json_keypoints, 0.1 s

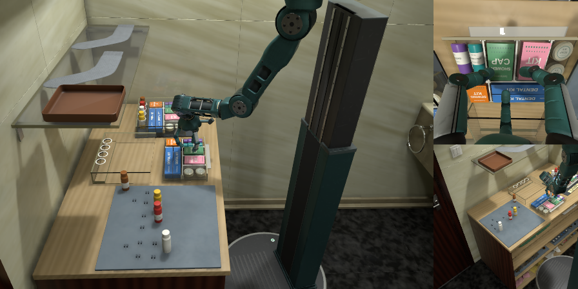R 350 -293 79, 0 -1 -100, 64 77 0, 52, tips 0 -33 153, 32 18 153, -29 17 152. Base. Camera 592 1033 1014, -22 -79 -57, -97 24 4
{"arm": {"points": [349.8, -291.9, 199.5, 327.1, -320.7, 79.6, 373.3, -265.3, 79.3], "thumb": [0.0, -32.6, 152.9], "index": [32.0, 18.5, 152.7], "middle": [-29.2, 16.8, 152.4]}, "base": [0.0, 0.0, 0.000]}

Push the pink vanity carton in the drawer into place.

{"arm": {"points": [344.0, -255.8, 202.7, 328.1, -276.1, 82.8, 360.4, -237.3, 82.6], "thumb": [0.0, -20.2, 152.9], "index": [21.0, 12.5, 152.7], "middle": [-19.3, 10.9, 152.3]}}
